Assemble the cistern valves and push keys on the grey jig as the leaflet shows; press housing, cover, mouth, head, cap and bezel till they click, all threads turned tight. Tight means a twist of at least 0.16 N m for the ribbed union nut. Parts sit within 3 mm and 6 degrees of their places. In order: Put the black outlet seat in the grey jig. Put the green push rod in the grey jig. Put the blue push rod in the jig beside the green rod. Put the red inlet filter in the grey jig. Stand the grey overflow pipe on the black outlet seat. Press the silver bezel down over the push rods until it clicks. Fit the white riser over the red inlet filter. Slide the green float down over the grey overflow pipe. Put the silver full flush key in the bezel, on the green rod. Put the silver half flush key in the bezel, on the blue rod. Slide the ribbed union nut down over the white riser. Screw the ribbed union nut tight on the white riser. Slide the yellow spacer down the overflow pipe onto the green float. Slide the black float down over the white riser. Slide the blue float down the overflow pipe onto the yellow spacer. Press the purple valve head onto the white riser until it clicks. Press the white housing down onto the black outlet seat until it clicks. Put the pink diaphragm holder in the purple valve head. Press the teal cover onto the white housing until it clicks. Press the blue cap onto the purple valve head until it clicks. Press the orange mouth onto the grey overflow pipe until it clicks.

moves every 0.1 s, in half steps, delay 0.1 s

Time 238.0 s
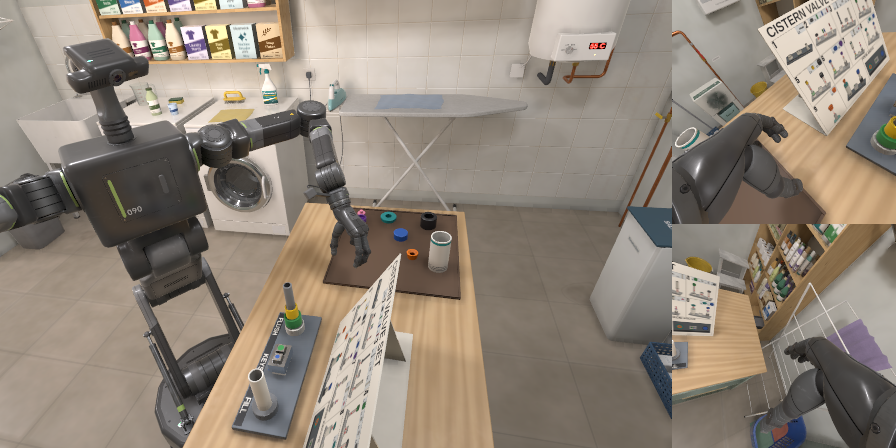C535 R383585329500600500559500419096t515488623i521606624m504606625r487607622l472604602e307583365 L500670455480595475421499561067t515495624i524413626m506413625r490459565l479461559e471606557

L578492580501480498500r500501501e473478535
L578492583501478498500e474482530
L577494582501478498500e478486524
L578498583503476500500e482488519
L578500580503478500500e489496512
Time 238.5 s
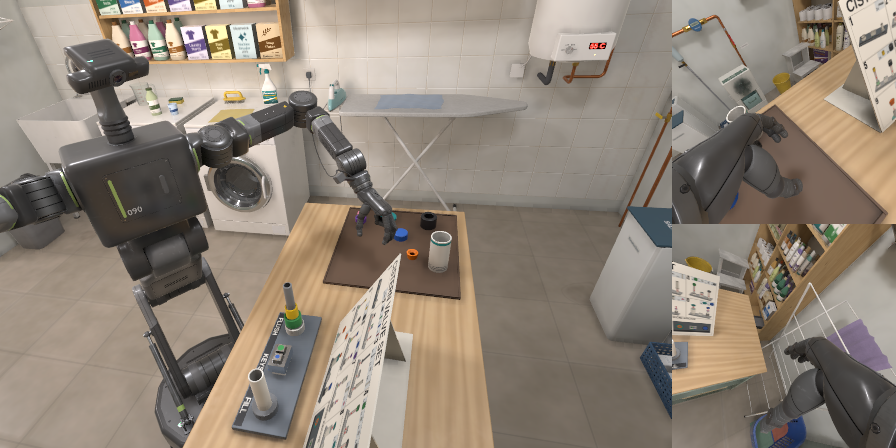C535 R383585329500600500559500419096t515488623i521606624m504606625r487607622l472604602e307583365 L520669476486595472411500545067t515495624i524413626m506413625r490460566l479461560e464602564

L576506579503480500500
L578506583501480498500
L577510582501482498500
L578508580501484498500
L576510579501484498500
